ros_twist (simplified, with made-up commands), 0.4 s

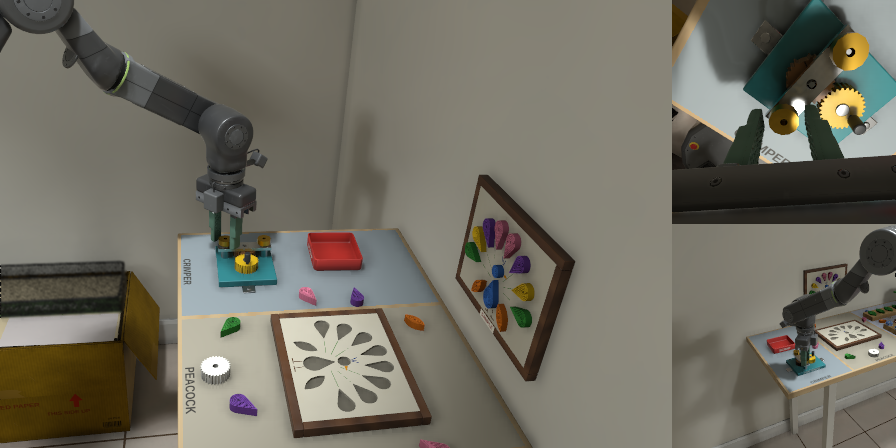R 560 341 56, 0 0 -100, 87 -49 0, 37. Camera 771 -696 680, 0 88 -48, 99 5 10

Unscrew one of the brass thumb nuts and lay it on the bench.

twist: {linear: {x: -0.002, y: 0.001, z: 0.000}, angular: {x: 0.00, y: 0.00, z: 0.00}}
gripper: {position: 0.013}
